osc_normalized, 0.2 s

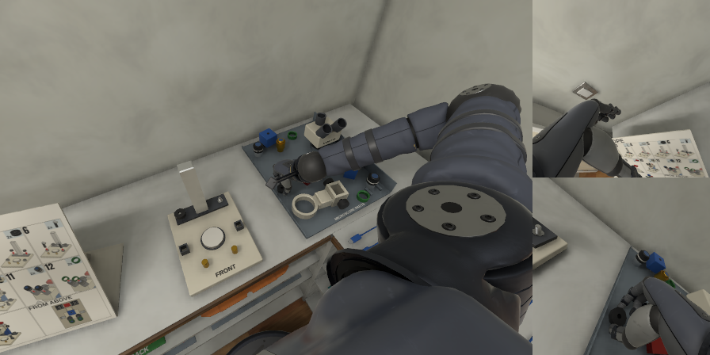R 435 -391 25, 0 0 -100, 97 -23 0, 14, tips 15 26 124, 16 66 125, 6 44 70, -10 40 62, -21 40 56. L 550 200 443, 0 0 -100, -100 0 0, 96, tips 15 12 123, 21 -106 124, 4 -106 125, -13 -107 122, -28 -104 102. Base. Head -40 50. Camera 109 -50 643, 49 -41 -77, -64 -76 0

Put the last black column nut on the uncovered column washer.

[0.000, 0.000, 0.057, 0.000, 0.000, 0.000, 1.00, 0.000, 0.000, 0.000, 0.000, 0.000, 0.000, 0.000, 0.001, -0.011, 0.000, 0.000, -0.011, -0.003, -0.001, -0.010, 0.000, 0.000, 0.000, 0.000, 0.000, 0.000, -1.00, 0.000, 0.000, 0.000, 0.000, 0.000, 0.000, 0.000, 0.000, 0.000, 0.000, 0.000, 0.000, 0.000, 0.000, 0.000, 0.000, 0.000, 0.000, 0.000, 0.000]
